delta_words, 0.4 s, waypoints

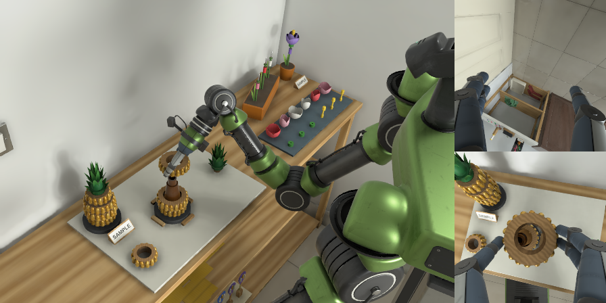R -81 962 1025, -40 90 15, 37 1 93, 82, tips 0 -51 145, 12 48 146, -12 48 147. L -328 1082 292, -45 88 -16, 82 33 -47, 126, tips 0 75 145, 12 -74 147, -12 -74 147. Camera 1953, 5 67 75, 100 -7 0

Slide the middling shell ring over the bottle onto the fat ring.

R left 4 down 5 near 27 cw 1 close 14t500515500i500487500m500488500 L right 0 tipaway 0
